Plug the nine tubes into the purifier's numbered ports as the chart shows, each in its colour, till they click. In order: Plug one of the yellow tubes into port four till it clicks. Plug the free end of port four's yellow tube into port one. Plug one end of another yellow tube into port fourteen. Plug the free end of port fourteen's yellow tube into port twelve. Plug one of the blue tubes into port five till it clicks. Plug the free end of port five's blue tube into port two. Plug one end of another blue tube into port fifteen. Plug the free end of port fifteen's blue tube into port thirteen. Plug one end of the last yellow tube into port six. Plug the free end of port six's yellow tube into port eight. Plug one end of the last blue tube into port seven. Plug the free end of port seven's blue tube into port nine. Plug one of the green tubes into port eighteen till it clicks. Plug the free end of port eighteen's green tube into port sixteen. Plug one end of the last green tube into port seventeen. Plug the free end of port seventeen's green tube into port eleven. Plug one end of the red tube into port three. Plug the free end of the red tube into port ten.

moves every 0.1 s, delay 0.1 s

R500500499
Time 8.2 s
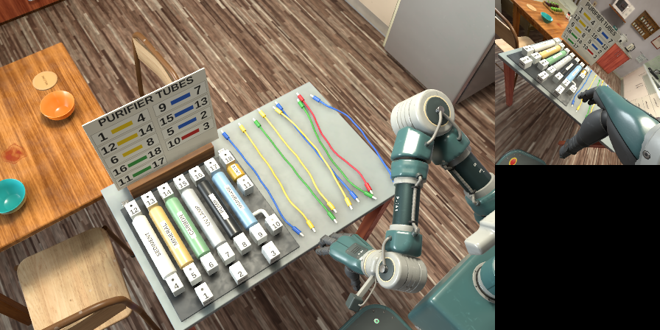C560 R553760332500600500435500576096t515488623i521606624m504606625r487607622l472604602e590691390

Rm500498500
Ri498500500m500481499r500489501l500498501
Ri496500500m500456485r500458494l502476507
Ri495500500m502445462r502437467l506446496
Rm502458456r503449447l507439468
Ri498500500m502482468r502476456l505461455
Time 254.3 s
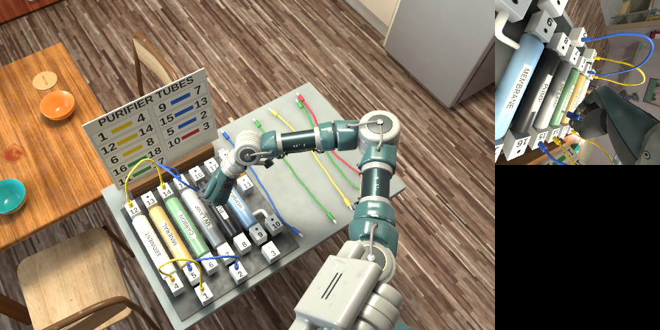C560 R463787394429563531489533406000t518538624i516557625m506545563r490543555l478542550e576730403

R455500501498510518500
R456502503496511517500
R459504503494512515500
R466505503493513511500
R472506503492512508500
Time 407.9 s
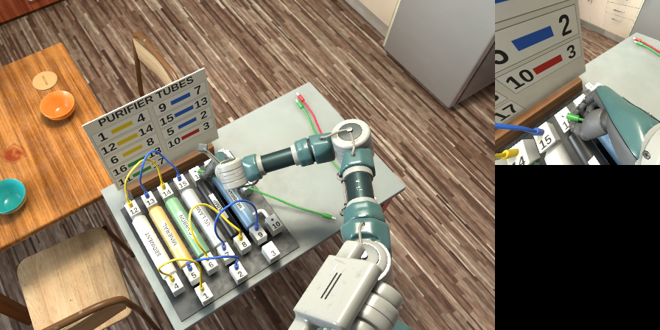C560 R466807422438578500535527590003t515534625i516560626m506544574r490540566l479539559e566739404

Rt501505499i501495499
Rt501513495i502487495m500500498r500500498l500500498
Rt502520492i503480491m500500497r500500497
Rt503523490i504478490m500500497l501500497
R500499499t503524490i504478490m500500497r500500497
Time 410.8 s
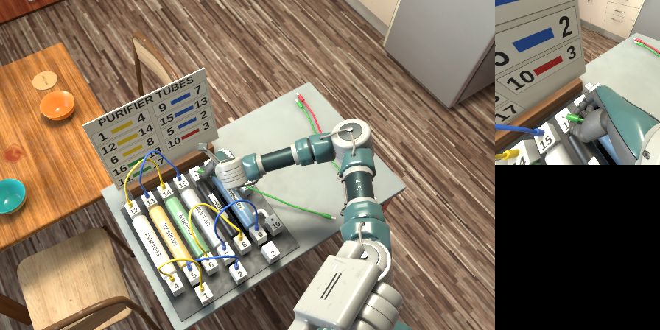C560 R466807423438578500535527590008t515530624i515563625m507544574r490540566l479539559e566739404

Ri499502500
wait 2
R500499499t500503500i500498500
Rt500508498i501493498m500500499r500500498l500500499
Rt501515495i502485495m500500497r500500497l500500498
R500499499t502522491i504478491l500500497
Rt502518493i503482493m500500497r500500497
Rm500500497r500500497l501501497
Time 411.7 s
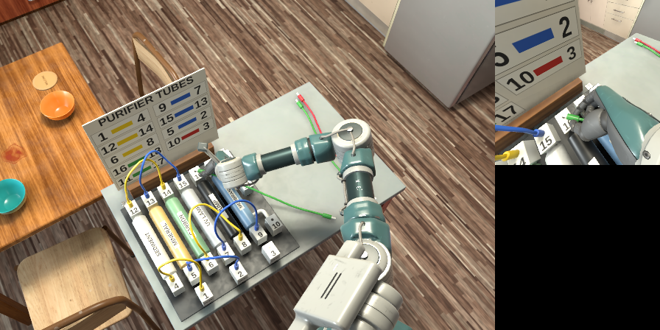C560 R466807423438578500535527590000t515536623i516559624m507544571r490540564l479539557e566739404

Rt502518493i503482493m500500497
Rt502519493i503481493m500500497r500500497l501501498
Rt502520493i503480492m500500497l500500498
Rt503521492i504480491m500500497r500500497l500500498
Ri504479491m500500497l500500498
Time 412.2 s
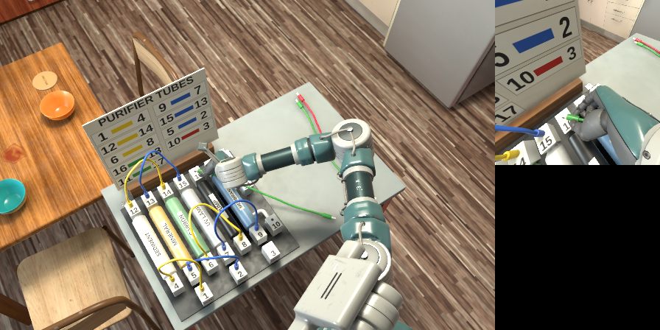C560 R466807423438578500535527590000t515536623i516558625m507544567r491540560l479540554e566739404

R502496499t503522491i504478490m500500497r499501498l500501498
R505489500500501501500
R508484503499505502500
R510483505497511504500t504522491m500501499r500501499l500501499
R510486506495516506500
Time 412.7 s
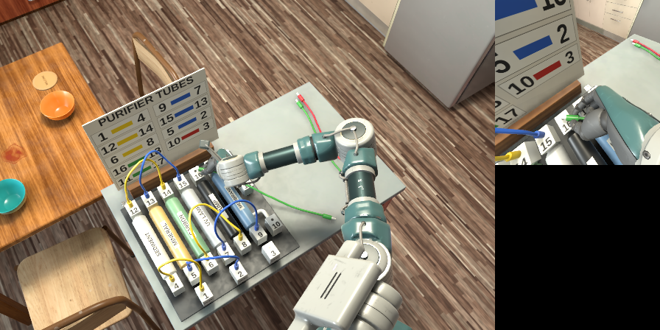C560 R468802424437577502538529588000t514536623i519558625m507544563r490541557l479541551e569737404

R509489505494518507500
R508491505494518507500t505522491r500502499
R507492505493517507500
R506492505493517508500e503496500
R506493504492517509500e504496500
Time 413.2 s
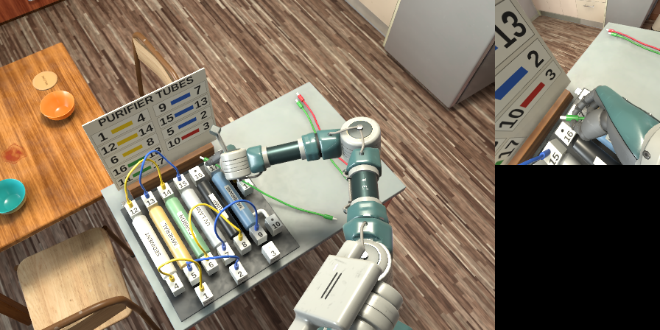C560 R471797428430570514558544569000t515536623i519558625m507545563r490543556l478542550e570736403

R505492503491516509500t506522491e504496500
R504493503491515509500
R503492503491515509500
R503493503490515509500
R503492503489514510500
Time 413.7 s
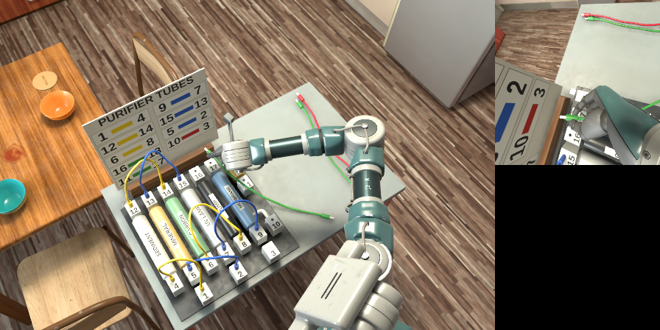C560 R473794430425562524565562543000t516536624i519558625m507545563r490543556l478542550e572735403

R503492503489513510500
R503492502489513510500t506523490
R502492502488512510500
R502492502487512510500
R502493502486511510500
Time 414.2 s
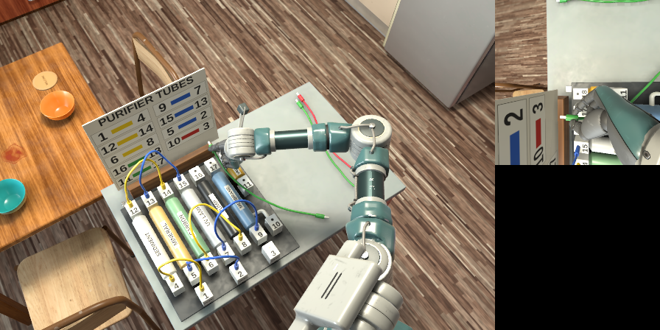C560 R474790433421554530559579514000t516537623i519558625m507545563r490543556l478542550e576734403

R502493501486511510500t507522491
R503493501486510509500
R502492501486510509500
R502493501485509509500
R502493501484509509500
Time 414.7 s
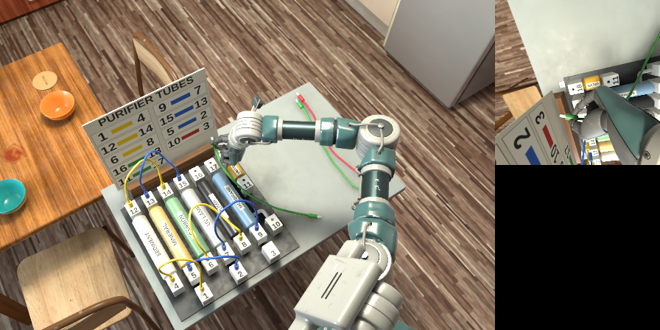C560 R475786434419549533545587483000t518536624i519558625m507545563r490543556l478542550e580733402

R503494502484509509500
R503495501484509508500
R502495501484508508500
R503495501483507507500
R503496501483507507500
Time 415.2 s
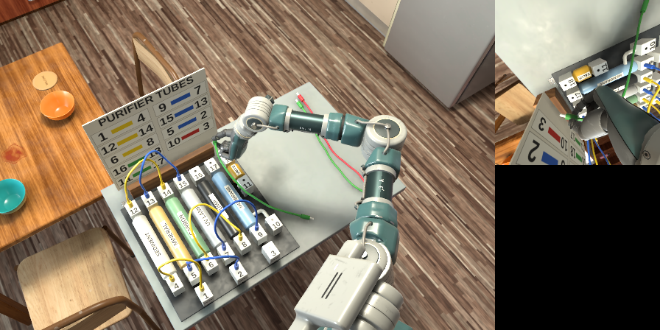C560 R476784435417546532528583452000t518536624i519558625m507545563r490543556l478542550e583732401

R503497501482507506500
R503497501482507506500
R503498501482506505500
R504499501482506505500t500523491i501478490
R504500500481506504500
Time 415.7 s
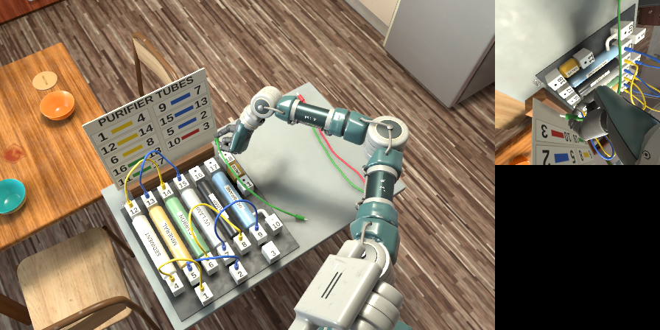C560 R477783436416547528514568428000t519536624i519558625m507545563r490543556l478542550e584733401

R505501501481506503500
R505502501481506502500
R505503501481506502500
R505505501481505501500
R505506501481505500500
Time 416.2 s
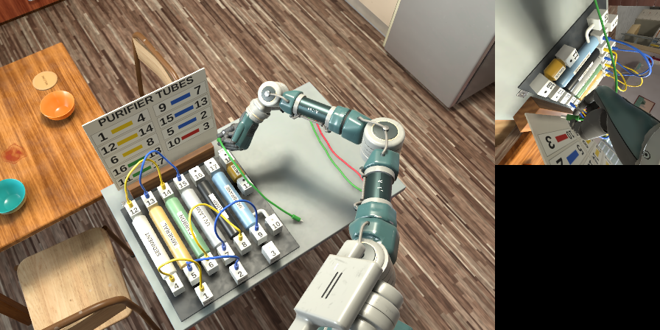C560 R480784437416551519501538407000t515537624i517558625m507545563r490543556l478542550e581736402

R505507502481505499500
R505509502481506499500e485507503
R505512502481506498500
R505514502481505497500
R503518501481505496500
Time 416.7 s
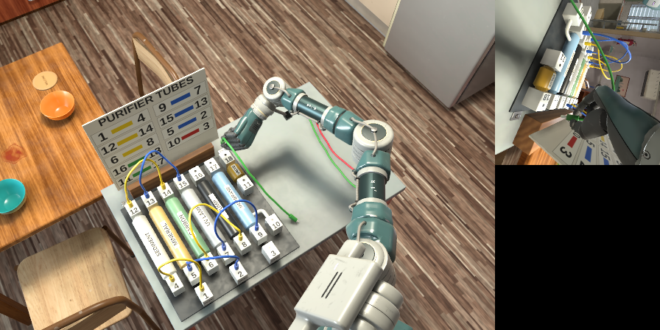C560 R482790439419558509493505400000t515537624i517558625m507545563r490543556l478542550e574740402

R500521502483504496500
R499519500488503497500
R500510499494502499500
hold
hold
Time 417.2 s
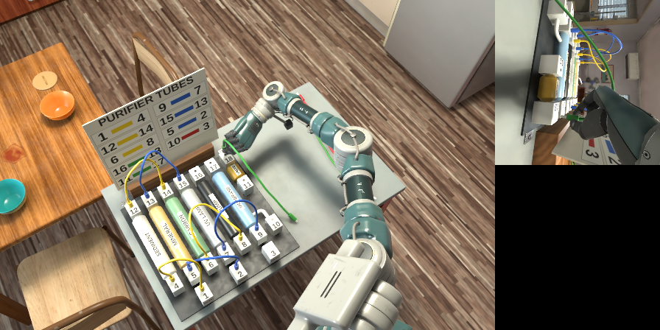C560 R482798439421562500487483402000t515537624i517558625m507545563r490543556l478542550e567745402

hold
hold
R502503498503500501500
R504507498504500503500
R505508498504500502500
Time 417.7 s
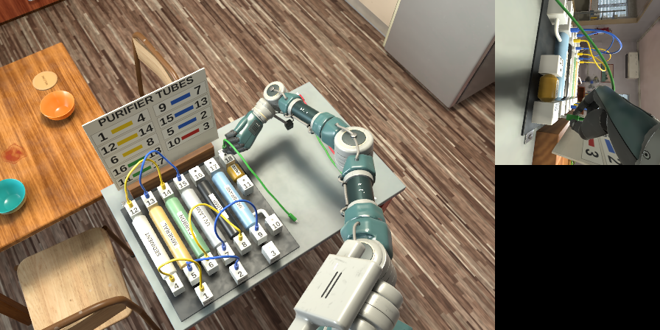C560 R483799439421561502487486402000t515537624i517558625m507545563r490543556l478542550e568745402

R502506498
R500504498
R500503498
hold
hold
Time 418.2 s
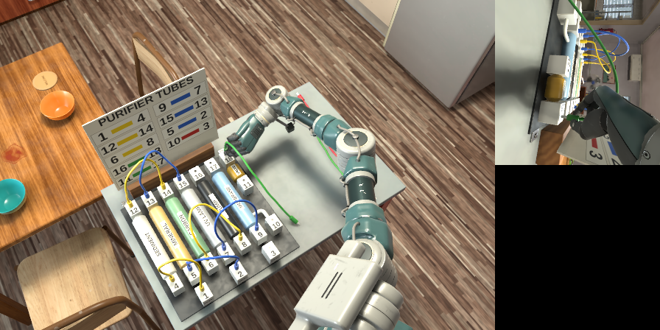C560 R484801440420560503487488402000t514537624i517558625m507545563r490543556l478542550e568746402

hold
R500501498500500500500
hold
hold
Ri504477490
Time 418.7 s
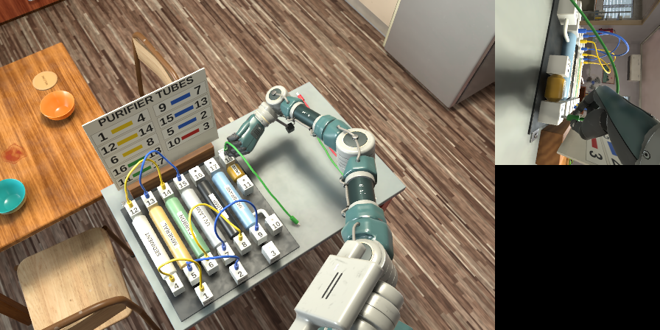C560 R483801439420560503487488402000t514537624i517558625m507545563r490543556l478542550e568746402

hold
Rt504523490
R501501498
hold
hold
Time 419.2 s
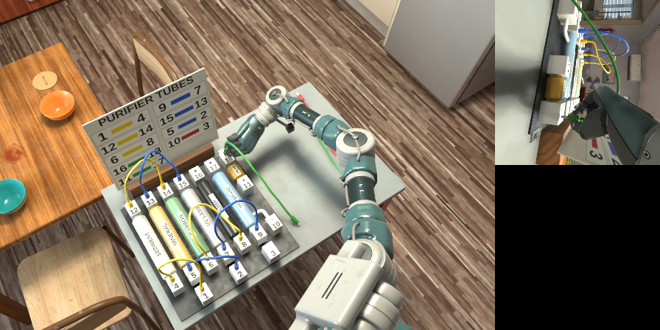C560 R484801439420560503487488402000t513537623i516558625m507545563r490543556l478542550e568746402

R500499498
R499498498
R498497498
R498498497
R499499497
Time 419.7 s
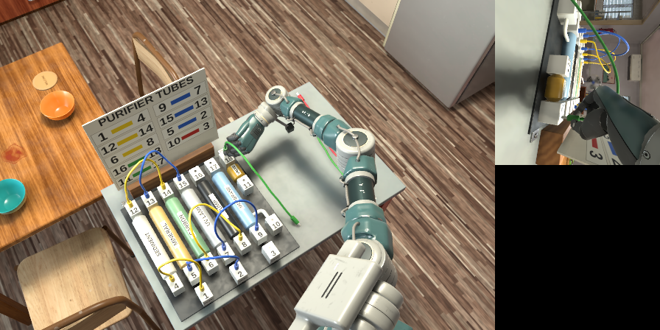C560 R483801439420560503487488402000t513537623i516558625m507545563r490543556l478542550e568746402

R501501498
R501503499
R501504498
R500504498
hold
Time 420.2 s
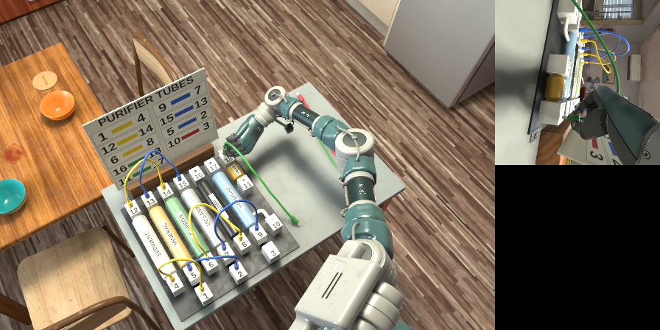C560 R483801439420559503487488402000t512538623i516559625m507545563r490543556l478542550e568747402

hold
hold
hold
R501500499
R502497499
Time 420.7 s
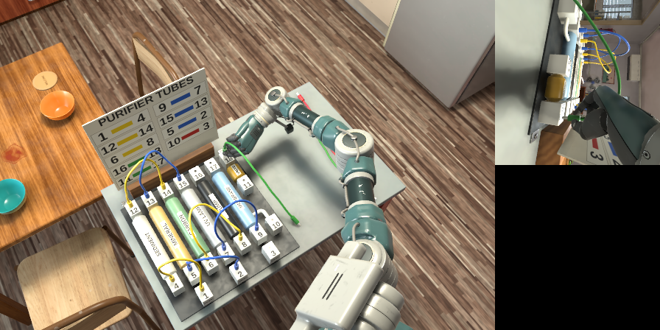C560 R483801439420559503487488402000t512538623i516559625m507545563r490543556l478542550e568747402

R502494499
R502492499500500500500
R502493498
hold
hold
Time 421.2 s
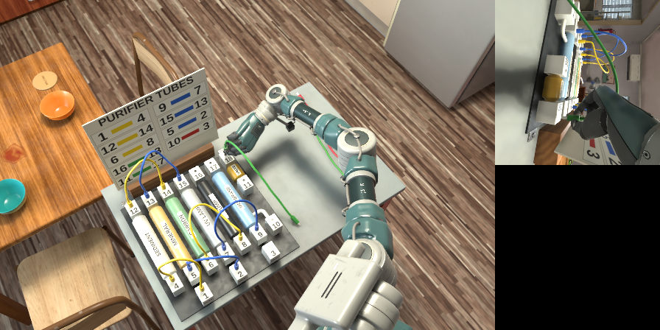C560 R484799439420560503487488402000t513537623i516559625m507545563r490543556l478542550e569745402

hold
hold
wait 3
R499500499496500497500
R498501499493500495500
R498503499494500495500
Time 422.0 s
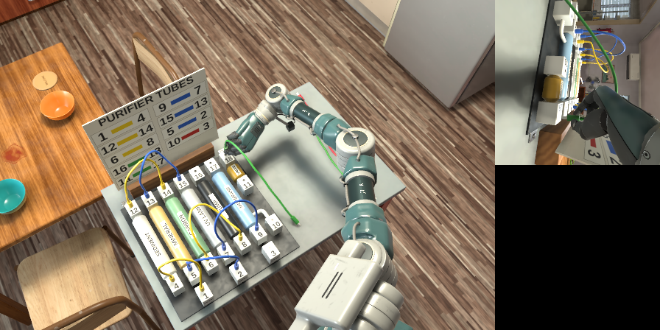C560 R483800440422562500487483402000t513537623i516559625m507545563r490543556l478542550e566746402

R499504499
R501504498
R501504497
R501503498
hold
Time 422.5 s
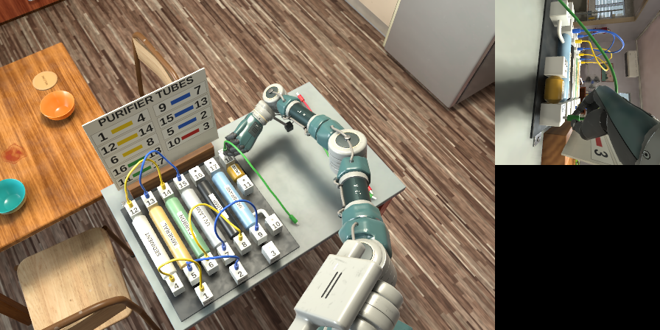C560 R483802440423564498487481403000t513538623i516559625m507545563r490543556l478542550e563747402

hold
hold
hold
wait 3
R501504499499500500500
R501507500
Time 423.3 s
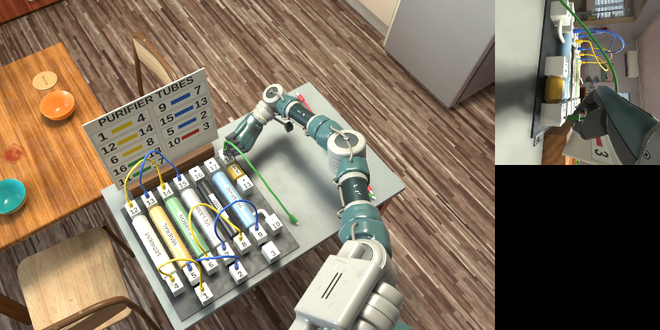C560 R483802440423564498487481403000t513538623i516559625m507545563r490543556l478542550e562748402

R501509501498500500500
R501509502498500500500
R501511502498500500500
R501513503498500499500
R501515504
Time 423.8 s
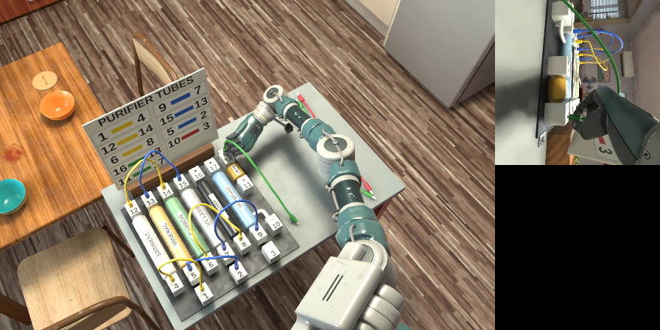C560 R483805441422562495488476404000t510541622i515561626m507545563r490543556l478542550e553752400

R500514503499501499500
R499511501e468508492
Rt504512495i506471488
hold
hold
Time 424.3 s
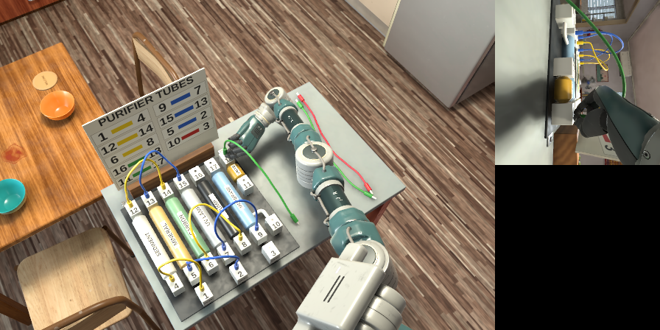C560 R485808441422562493488474404000t514549619i515562626m507545563r490543556l478542550e542754398

hold
hold
R494504497t502505498i503485496e520500505
R492503492t500499500i500499500e538498508
R492502491i500501500e531498507
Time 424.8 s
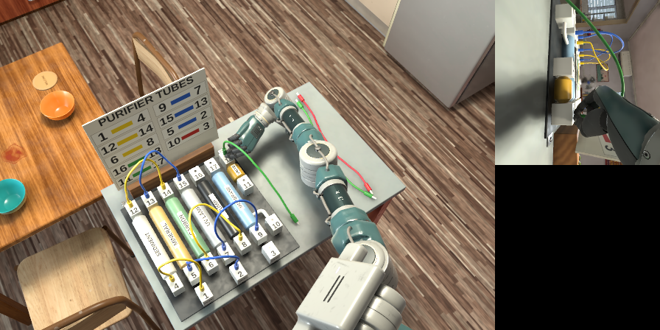C560 R484808441422562494487475404000t513548620i515562626m507545563r490543556l478542550e551753400

R492501493t500499500i499502500
R492501494500500499500t501498500i500503500
R493500494i500503500
R493500494t501487503i500504499m500499504r500498504l501498502
R493498494t502481505r500499503l500498505
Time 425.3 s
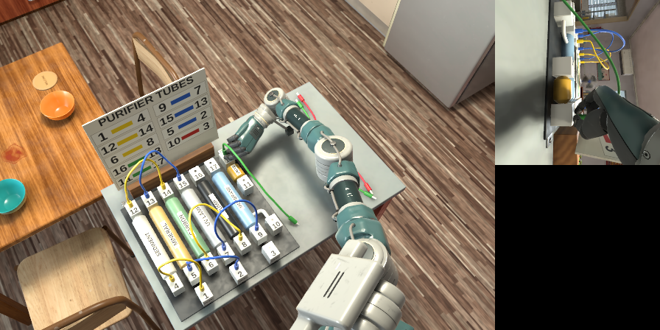C560 R484808441423563495486475404000t514546619i515566626m507545563r490543556l478541551e555752400

R494492494t502477506i500500499m500498507r500498507l500499504
R495486496t501476506i500498500m499499507r500499504l500499506
R496482497t500478504m499500506r500500504
R499480498t500495501r500500502l501499504
R502485497t499506500m500500502r500500503
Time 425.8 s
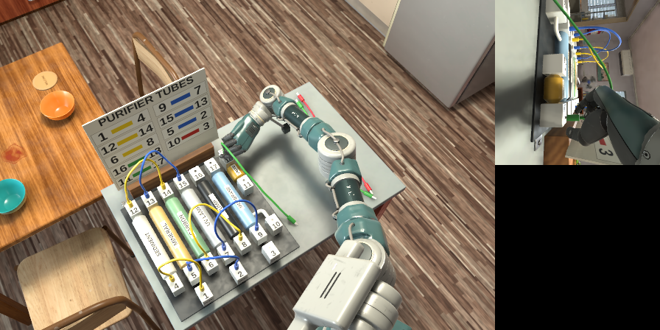C560 R481801439423563494487475404022t516518625i515566625m506543572r490541563l479539558e559749401

Rt499509499m500500502r500499503
Rt499507499r500499503
Rt500505499i500498500
Rt500505500i500495500r499500500
Rr500500499
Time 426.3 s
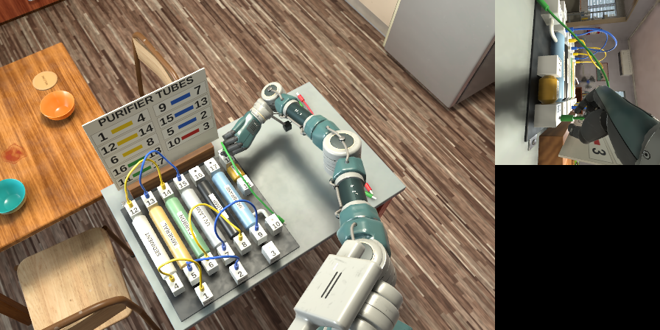C560 R482800440423563494487475404010t515529624i515565625m506543574r490540567l479539559e560748402

Rt500503500i500495500
Rt500504500i501495500
Rt500504500i501495500
Rt500504500i501495500
Rt499500500i500495500
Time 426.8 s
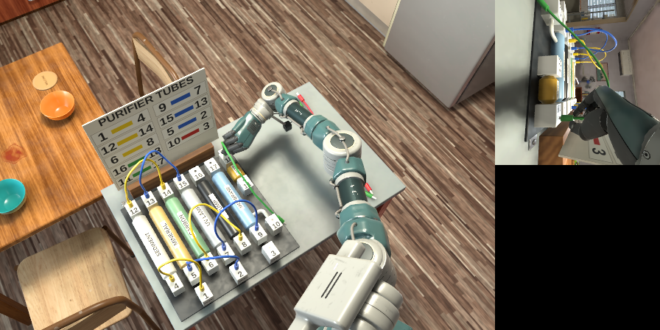C560 R482800440423563494487475404002t515534625i516558626m506543574r490540566l479539559e560748402

Rt501508497i501491497m500500499
Rt502524491i504477490m500500497r500500498l500501498
Rt505537482i508465479r500500497l500500497
Rt505538481i508464478m500500497r500500497l501500497
Rt504532485i507469483m500500497r500500497l501500497
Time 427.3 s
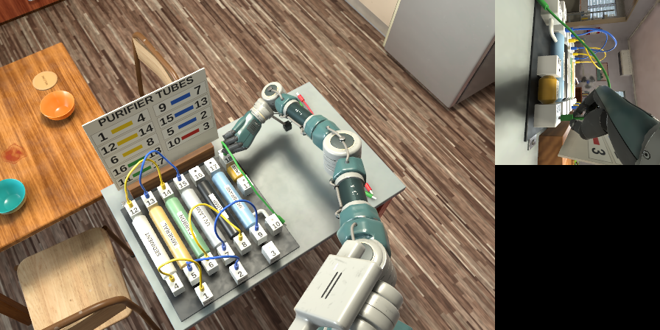C560 R482800440423563494487475404000t515537624i516554625m506543571r490540563l479539557e560748402

Rt503527488i505474486m500500497r500500497
Rt502522491i504478489m500500497r500500497l500501498
Rt501517494i503482493m500500497r500501498
Rt502511497i502488496m500500499
Rt501506499i501493498m500500501r499501501l500500501
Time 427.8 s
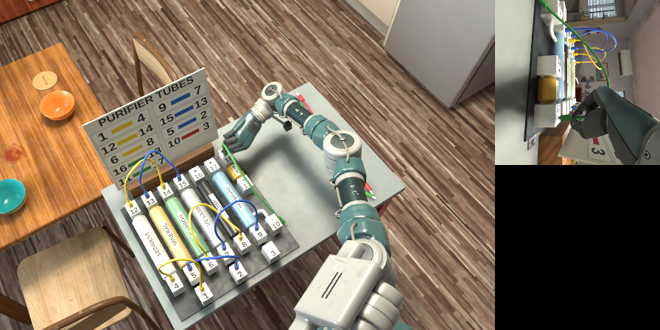C560 R482800440423563494487475404000t514538624i516554626m506544567r491541560l479540554e560748402

Rt502507498i501492497m500500502l500500502
R500500498m500500503r500500502
hold
hold
hold
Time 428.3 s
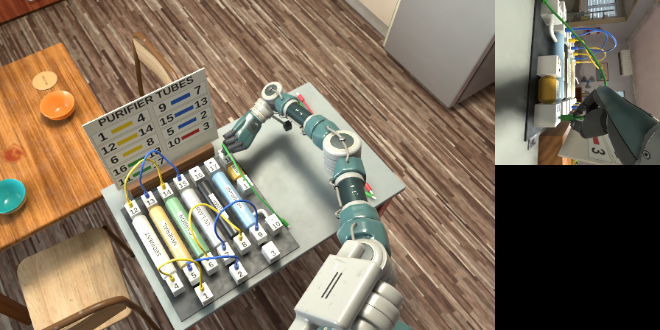C560 R482800440423563494487475404000t514537624i516555626m506544570r490541562l479540556e560748402

hold
R503500499499500502500
R505501500498500503500
R504503500
R502506499
R501509499500500500500
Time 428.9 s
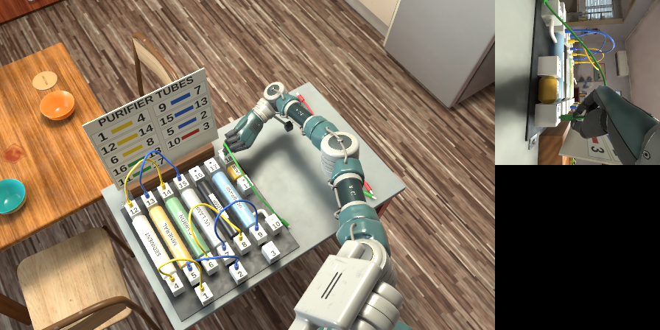C560 R483800440421560493488473405000t513538624i516555626m506544570r490541562l479540556e558750401

R501511499
R501513499
R501514499
R501511498
hold
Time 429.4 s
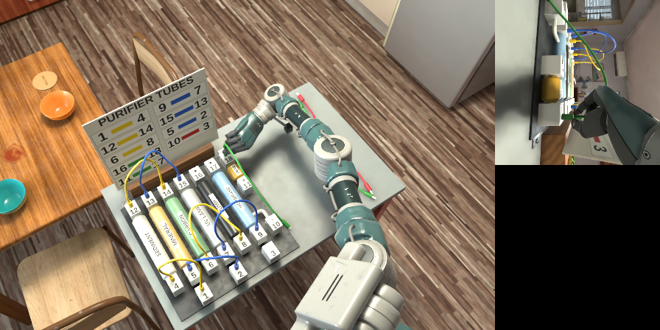C560 R483802441420559493488472405000t513540623i516558626m506544571r490541562l479540556e554751400

hold
hold
hold
R501509498
R500503498
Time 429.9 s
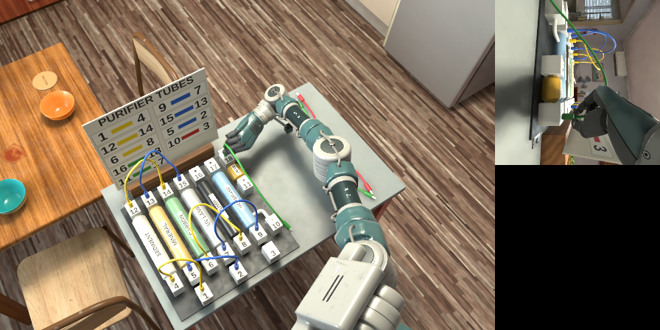C560 R483802441419559493488472405000t513540623i516558626m506544571r490541562l479540556e554752400

R500497498
R500496498
hold
Ri502489497r500500501l500500501
hold
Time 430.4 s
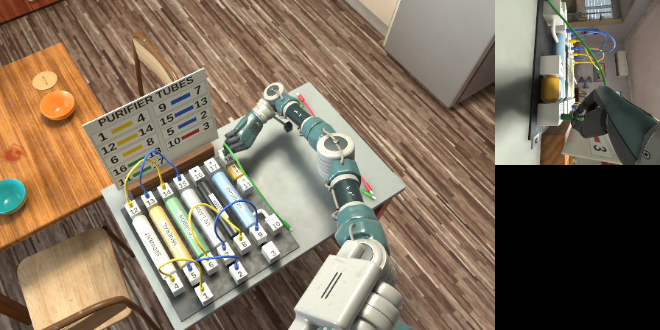C560 R483801441421561493488473405000t514540623i516557626m506544570r490541562l479540556e556750401

hold
hold
hold
R500500499t501501500i500495498m500500501r500500501l500500501
Rt501493500i499504499m500500503r500500502
Rt501488501i499510499m500500504l500500502
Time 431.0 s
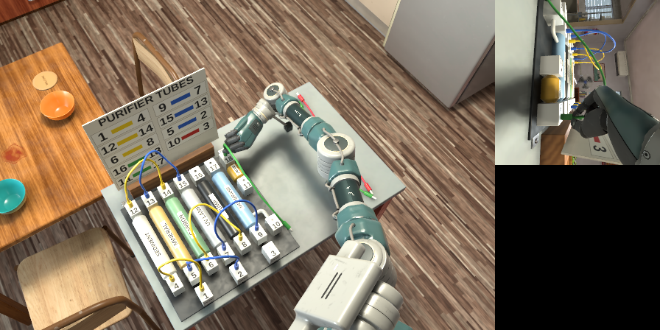C560 R483801441421561493488473405000t514538624i516558626m506544572r490541564l478540558e556750401

Rt501487501i499510499m500500502r500500502
R502497498t501498501i500502500m500500501
R510491497t501500500i500501500l501499501
R519484495499501498500t500501500i500499500
R529479489498501496500
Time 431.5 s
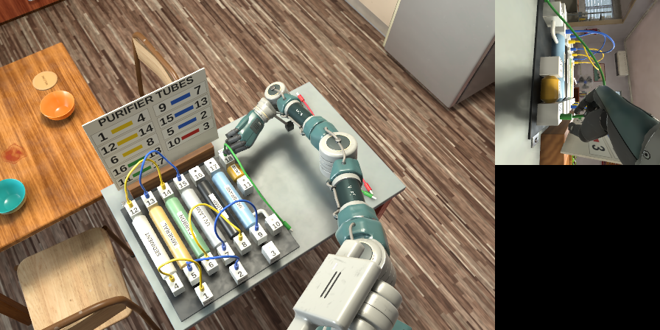C560 R486799441421561493487472405009t515530624i515565625m506544574r490541566l479539560e562748402

R535479481496501494500
R536483471494502491500
R534488463493502488500
R531494457491502486500
R529499455490501486500
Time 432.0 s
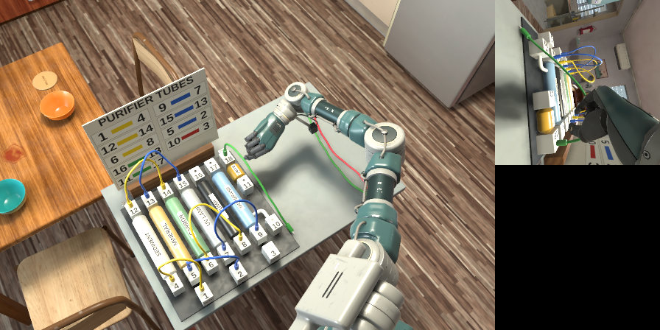C560 R503792426433573489478466408010t515529625i515565625m506544574r490541566l479539560e589735399

R527504456489500485500
R526506457489499485500
R526509460489497485500
R527511462490495485500
R528515463490492486500
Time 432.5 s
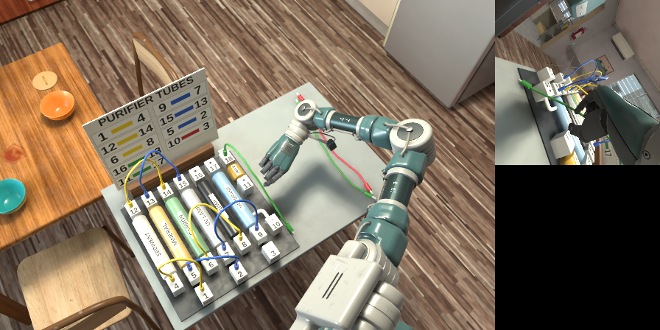C560 R517796405454585473470457415010t515529625i515565625m506544574r490541566l479539560e599727395

R528518464491491487500
R525521466493490489500
R521523468495490491500
R513523473496492494500
R507521479498496496500
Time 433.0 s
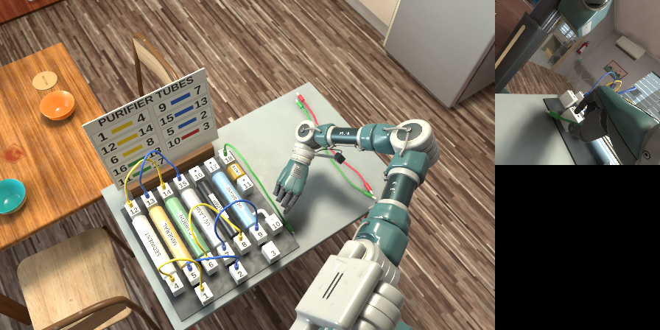C560 R529806390474587458475452416010t515529625i515565625m506544574r490541566l479539560e599728395

R502512488
R501504495
hold
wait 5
R500499499500499500500
hold
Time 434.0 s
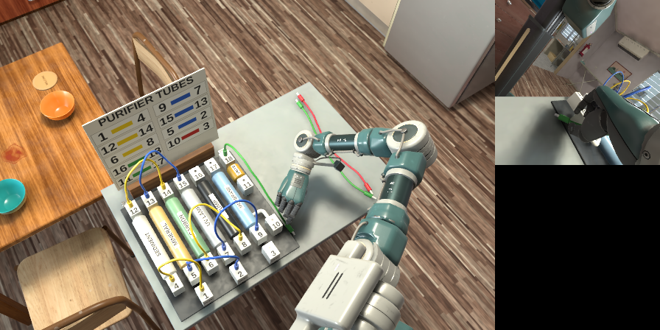C560 R530810386477587457476452416010t515529625i515565625m506544574r490541566l479539560e598730396

hold
hold
R501504495501505499500
R503507492501511499500
R504509490501514498500
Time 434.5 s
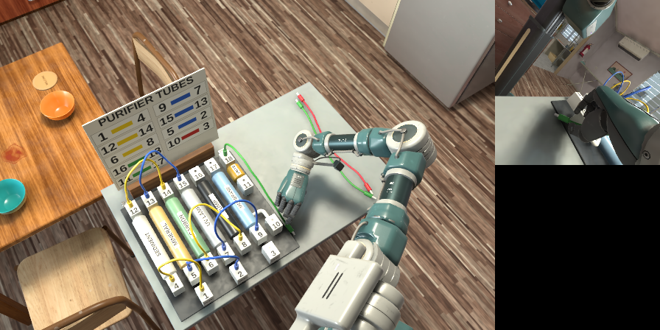C560 R530811385476588458472452416010t515529625i515565625m506544574r490541566l479539560e599728395

R504509491501513498500
R501510492501508499500
R499510494
R497507496
R498505497
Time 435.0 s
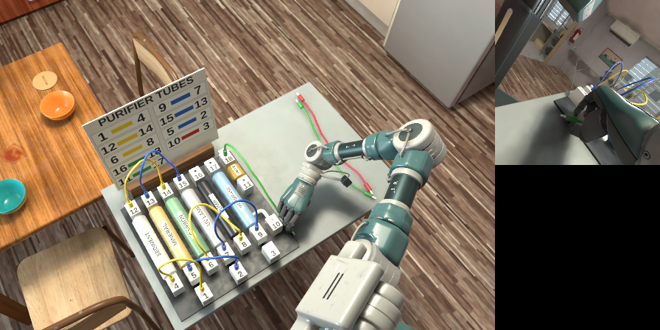C560 R531816382472588463460454421010t515529625i515565625m506544574r490541566l479539560e600727395

hold
hold
hold
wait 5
Rt500505500i500496500
hold
